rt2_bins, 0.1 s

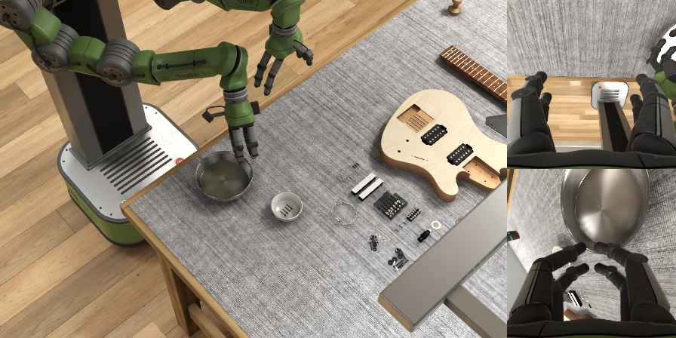R 637 45 77, 48 -25 -84, -76 36 -54, 10, tips 18 -15 145, 18 12 144, -18 12 144, -18 -12 143. L 570 239 192, 0 0 -100, 0 -100 0, 126, tips 18 74 147, 18 -74 147, -18 -74 147, -18 74 147. Camera 1434 -592 1523, -43 36 -83, 66 75 -2

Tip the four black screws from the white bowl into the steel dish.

0 146 129 128 129 129 140 228 128 120 131 128 140 132 128 139 132 128 117 132 128 128 128 128 128 128 0 128 128 128 128 128 128 128 128 128 128 128 128
